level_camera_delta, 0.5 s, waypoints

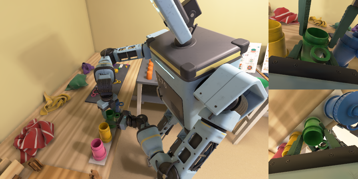R -145 608 545, 1 100 -1, 63 0 78, 63. L -145 646 545, -94 17 31, 32 1 95, 57. Base. Camera 718, 0 61 79, 100 -1 0

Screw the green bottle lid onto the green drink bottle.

R500497500500500500515 L500500500500500500490 B500500500
